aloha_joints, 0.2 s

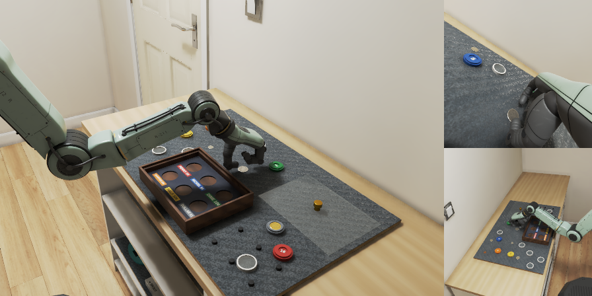R joints 26 20 91 4 -71 -6, 665 -249 26, 4 -1 -100, 94 -34 5, 20, tips 22 29 128, 23 84 131, 8 52 90, -13 49 80. Torso joints 620. Base. Camera -34 -903 674, 58 62 -52, 74 -67 1
[0.455, 0.342, 1.590, 0.073, -1.244, -0.104, 0.17, 0.022, 0.029, 0.128, 0.023, 0.084, 0.131, 0.008, 0.052, 0.090, -0.013, 0.049, 0.080, 0.620, 0.000, 0.000, 0.000]

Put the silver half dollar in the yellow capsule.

[0.455, 0.336, 1.572, 0.073, -1.220, -0.106, 0.18, 0.022, 0.029, 0.128, 0.022, 0.084, 0.131, 0.008, 0.052, 0.090, -0.013, 0.049, 0.079, 0.620, 0.000, 0.000, 0.000]
